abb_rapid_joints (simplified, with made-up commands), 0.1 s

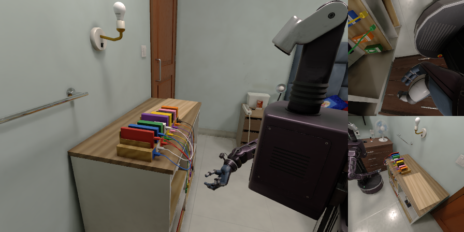R joints -1 68 -46 116 -51 26 -71, 322 -117 677, 49 86 13, -29 30 -91, 21, tips 12 22 104, 20 56 105, 5 56 105, -8 33 55, -17 32 50. Torso joints 509. Base. Camera 27 493 1214, 59 -73 -34, -77 -64 3
MoveAbsJ [-1.3,68.3,-46.3,116.4,-51.0,25.8,-71.5], v10, fine, tool0;
g_MoveTo 21.3;
Set_thumb [12.4,22.4,104.4];
Set_index [19.8,56.3,105.4];
Set_middle [5.2,56.3,105.3];
Set_ring [-7.9,33.4,55.5];
Set_little [-17.5,32.3,49.7];
Set_torso [508.7];
Set_base [0.0,0.0,0.0];

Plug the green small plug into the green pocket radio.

MoveAbsJ [-10.3,64.3,-43.8,115.2,-56.5,7.2,-83.2], v400, fine, tool0;
g_MoveTo 21.5;
Set_thumb [12.0,22.5,104.0];
Set_index [19.9,56.9,105.4];
Set_ring [-8.0,33.4,55.5];
Set_little [-17.3,32.3,49.8];
